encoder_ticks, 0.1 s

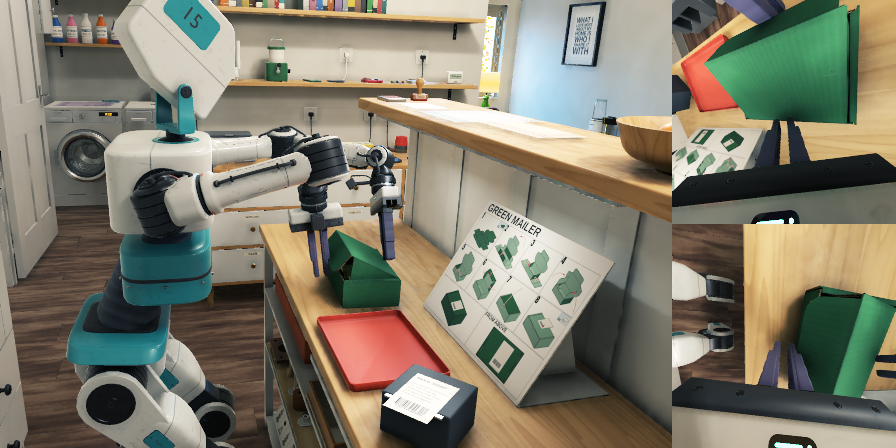R joints 108 9 -107 101 98 -74 2, 406 20 857, 12 0 -99, 99 -2 12, 13. L joints 94 19 -96 61 -61 70 36, 582 18 890, -1 -48 -88, 2 88 -48, 13. Torso joints 280. Base. Camera 131 -1316 1400, 22 93 -29, 98 -22 3
3272,2145,836,3202,3159,1211,2067,13,3123,2268,953,2745,1350,2845,2454,13,280,0,0,2048

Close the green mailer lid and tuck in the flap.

3290,2152,864,3161,3191,1175,2019,14,3114,2264,948,2744,1347,2841,2453,14,280,0,0,2048
